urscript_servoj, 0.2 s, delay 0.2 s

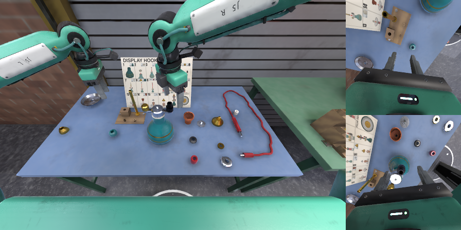R joints 138 12 -119 107 -51 70 131, 473 0 259, 6 -8 -100, -82 -57 -1, 78. L joints 102 57 -86 107 -79 101 -28, 542 299 230, 0 0 -100, -98 -18 0, 40. Torso joints 472. Base. Head 0 48. Camera 133 1 541, 67 0 -75, 0 -100 0
servoj([2.4068, 0.2011, -2.0695, 1.8591, -0.8864, 1.2261, 2.2792]) # right
rq_move(75) # right
servoj([1.7812, 0.9864, -1.4981, 1.8743, -1.3810, 1.7695, -0.4818]) # left
rq_move(163) # left
set_torso([0.472])
set_base([0.000, 0.000, 0.0000])
set_head([-0.0005, 0.8378])

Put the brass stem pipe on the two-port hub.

servoj([2.4607, 0.2455, -2.0273, 1.9967, -1.1021, 1.2337, 1.9630]) # right
servoj([1.7760, 0.9091, -1.5141, 1.8146, -1.3971, 1.7420, 0.0400]) # left
set_torso([0.474])
set_base([0.000, 0.000, -0.0005])
